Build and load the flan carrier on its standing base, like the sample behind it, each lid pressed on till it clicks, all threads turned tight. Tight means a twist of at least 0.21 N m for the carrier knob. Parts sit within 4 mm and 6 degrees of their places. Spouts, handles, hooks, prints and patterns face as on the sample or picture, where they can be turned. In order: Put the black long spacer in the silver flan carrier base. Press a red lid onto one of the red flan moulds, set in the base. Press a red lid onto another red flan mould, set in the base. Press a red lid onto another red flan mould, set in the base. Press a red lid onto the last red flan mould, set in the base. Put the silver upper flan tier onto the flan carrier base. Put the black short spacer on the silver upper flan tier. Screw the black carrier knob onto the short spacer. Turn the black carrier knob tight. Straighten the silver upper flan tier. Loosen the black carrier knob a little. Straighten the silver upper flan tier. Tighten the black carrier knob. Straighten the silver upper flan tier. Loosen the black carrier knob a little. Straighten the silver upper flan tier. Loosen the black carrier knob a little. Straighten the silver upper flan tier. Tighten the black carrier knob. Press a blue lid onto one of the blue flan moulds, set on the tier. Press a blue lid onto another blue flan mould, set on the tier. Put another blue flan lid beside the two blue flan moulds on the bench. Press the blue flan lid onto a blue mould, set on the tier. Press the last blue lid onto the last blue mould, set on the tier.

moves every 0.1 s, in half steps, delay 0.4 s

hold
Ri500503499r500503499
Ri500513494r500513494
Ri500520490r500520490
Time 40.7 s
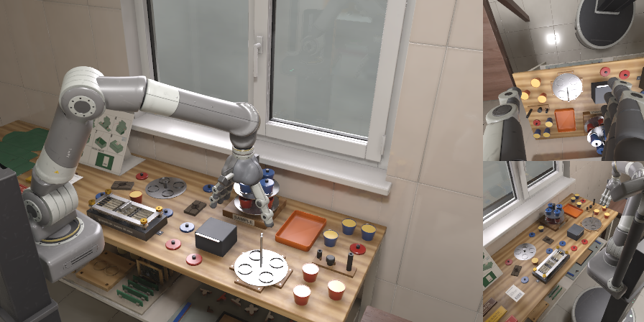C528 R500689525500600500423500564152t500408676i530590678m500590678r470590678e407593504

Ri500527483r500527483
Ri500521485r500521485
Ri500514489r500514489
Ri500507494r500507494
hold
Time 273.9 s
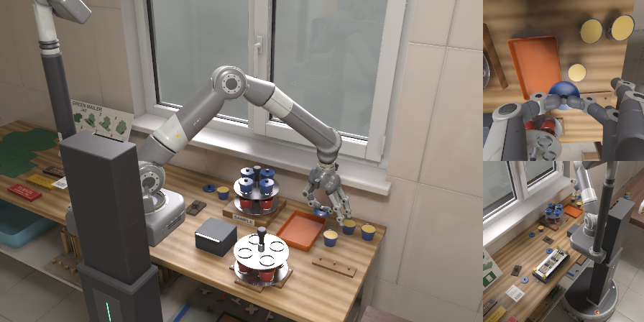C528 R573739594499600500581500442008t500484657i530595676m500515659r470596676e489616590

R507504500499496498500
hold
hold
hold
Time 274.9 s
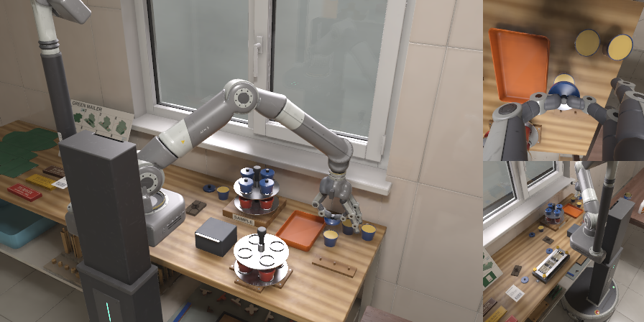C528 R582747593500600500591500458008t500484657i530595676m500515659r470596676e498626587

R500548500
R500534500
R500522500
R499516498
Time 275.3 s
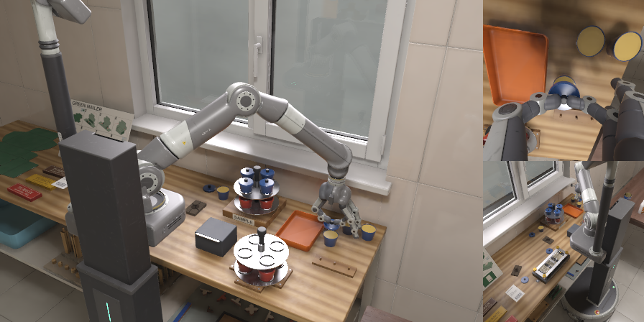C528 R582754592500600500591500458008t500484657i530595676m500515659r470596676e500630588

hold
R500502500
hold
hold
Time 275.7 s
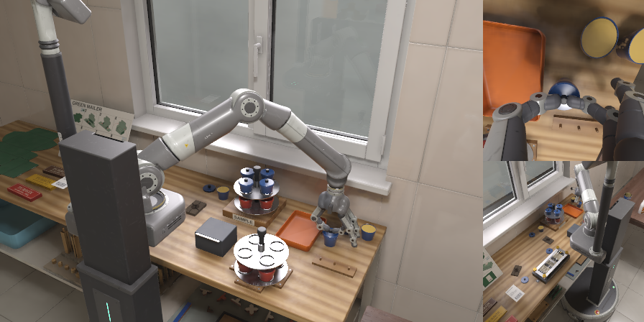C528 R582762592500600500591500458008t500484657i530595676m500515659r470596676e503634588

R500506500t500510494i500502499m500484492r500501500
R500512500t500514492m500479488
R500518500i500501500m500478488r500499500
R500524500500500500500
R500528500i500499501m500478487
R500532500
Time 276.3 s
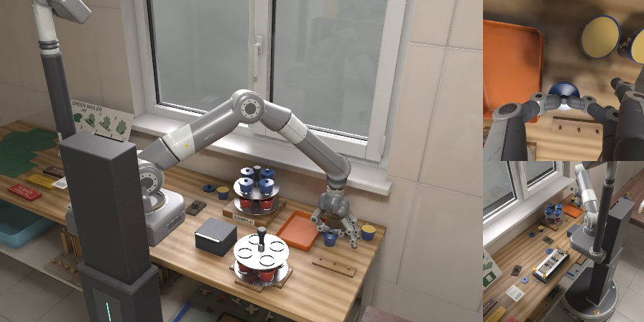C528 R582763592500600500591500458007t500484657i530595676m500515659r470596676e503635588

R500532500
R500532500
hold
hold
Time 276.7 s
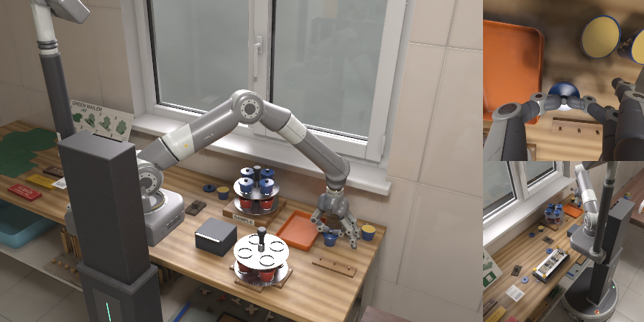C528 R582764592501600500591499458007t500485656i530596676m500515658r470595676e504635588

R500514500
R497494500498498501500
R493456500500488500500
R483418500500478500500
R460408499500472500500
R437422500500468500500
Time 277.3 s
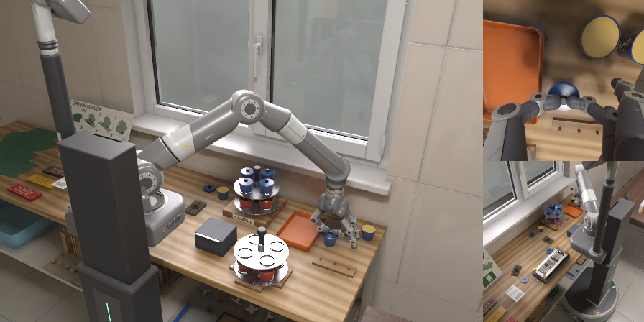C528 R582764592500600500591500458007t500484656i530595676m500515658r470595676e504635588

R418438501498466501500
R407452499500466503500
R402462495500464503500
R402468488500464503500
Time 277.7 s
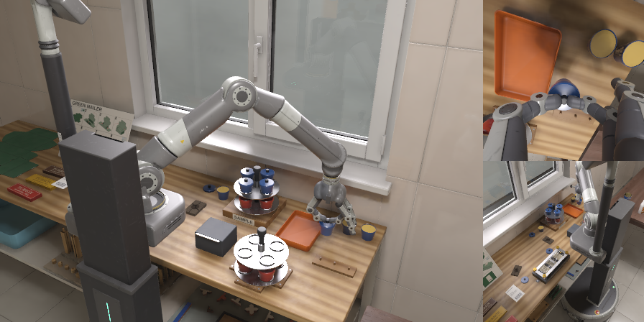C528 R576748592501600500597499474007t500485657i530595676m500515659r470595676e497624586

R403470480500466503500
R406470470498466501500
R408470462498466501500
R409468456500466503500
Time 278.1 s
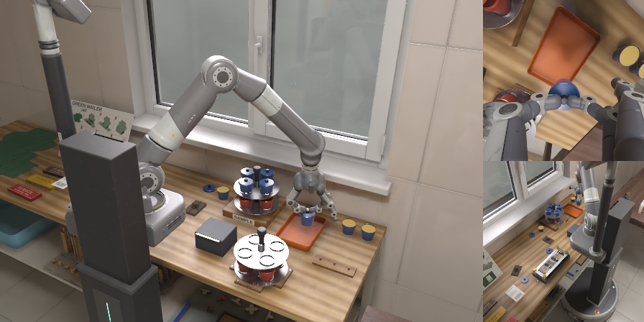C528 R556738592501600500600499501007t500485657i530595676m500515659r470595676e483607582

R412470451500466503500
R416470449500466503500
R421472446500468503500
R427474448500470503500
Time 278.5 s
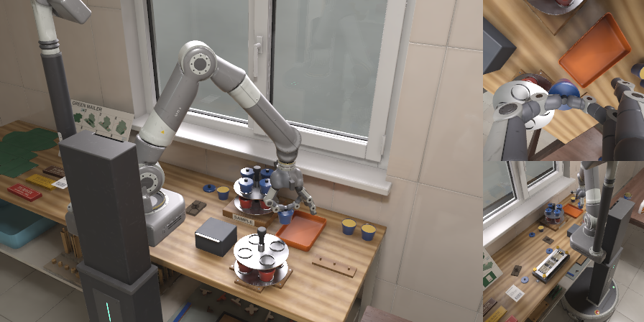C528 R535732585501600500596499527007t500485657i530595676m500515659r470595676e467594575

R448482461498478501500
R468488476498488501500
R488494489500494503500
R498498497
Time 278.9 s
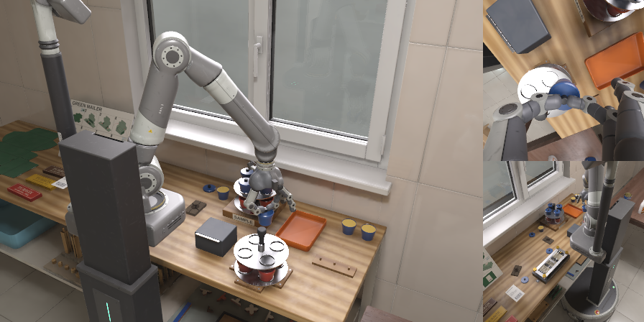C528 R517725574501600501586499550007t500485657i530595676m500515659r470595676e451586566

hold
hold
R500518503498502501500
R500540503
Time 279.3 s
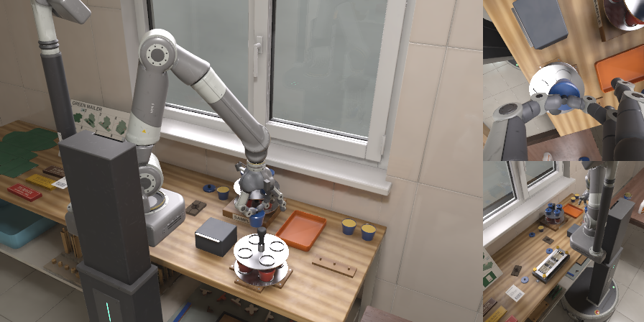C528 R511723569501600501581499558007t500485657i530595676m500515659r470595676e442583562

R501558502
R500562500
R499550498499500498500
R500532500
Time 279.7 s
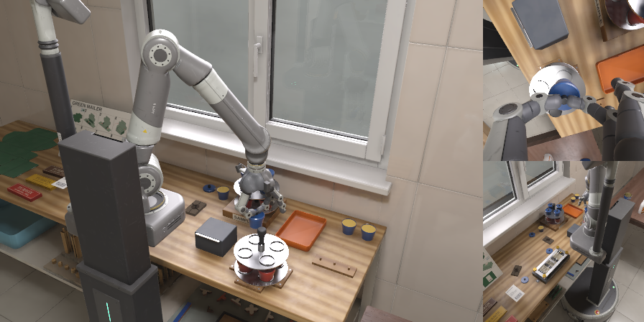C528 R511726570500600500582500557007t500485657i530595676m500515659r470595676e444583563

R500520500
R500516500
R500510500
hold
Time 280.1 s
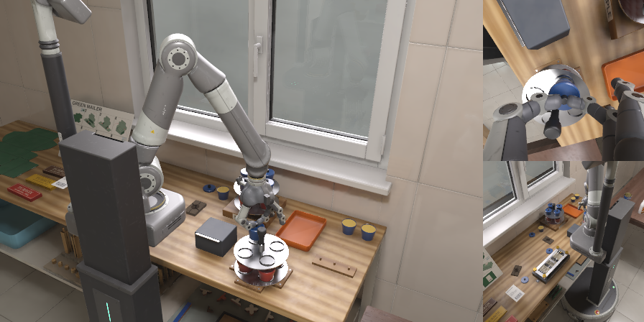C528 R511738570500600499582501557007t500485657i530595676m500515659r470595676e455587566

hold
R500500500t500510495i500499500m500482490r500499500
Rt500503498i500499500m500493497r500499500
R500498500t500499500i500501500m500501500r500501500
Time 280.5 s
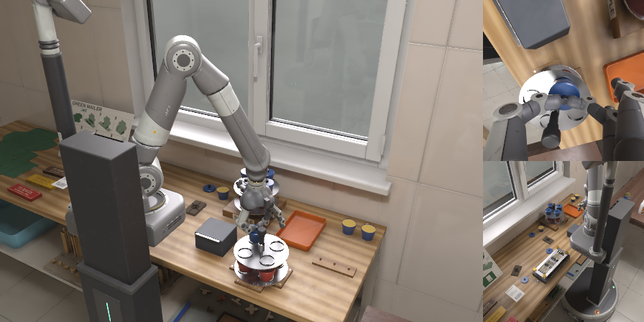C528 R511741570500600499582500557007t500485657i530595676m500515659r470595676e458588567

R500496500t500498500i500501500m500502500r500501500
R500482500500498500500t500497500m500503500
R498462501500494500500t500496500m500503500
R493432507500482500500t500493500i500514492m500504500r500514493
R487412516500470500500i500521487r500517491
